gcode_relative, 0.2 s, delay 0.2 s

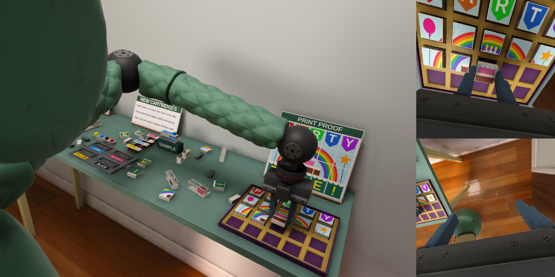R 697 -507 294, 0 0 -100, 0 -100 0, 110. L 641 -113 44, -1 -1 -100, 0 -100 1, 35. Base. Camera 56 -213 511, 79 45 -42, 52 -85 7

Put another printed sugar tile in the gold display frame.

T2 G91 G1 X-0.7 Y0.1 Z-11.6 A0.0 B0.0 C0.0 S30.4
